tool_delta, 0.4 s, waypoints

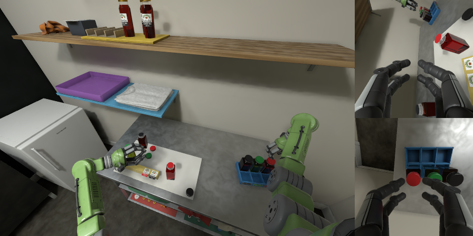R 558 639 426, 0 100 2, -99 0 10, 35, tips 18 -26 147, 18 26 147, -18 26 147, -18 -26 146. L -186 587 413, 84 22 49, -5 94 -34, 14, tips 19 15 147, 18 -15 146, -18 -16 147, -18 15 146. Base. Camera 831, 0 65 76, 100 0 0

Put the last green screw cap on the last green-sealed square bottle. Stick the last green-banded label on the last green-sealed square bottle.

R498500500500500500499t500500500i500499500m500500500r500501500 L499500500500500500501t500500500i500500500m500500500r500500500 B514553522
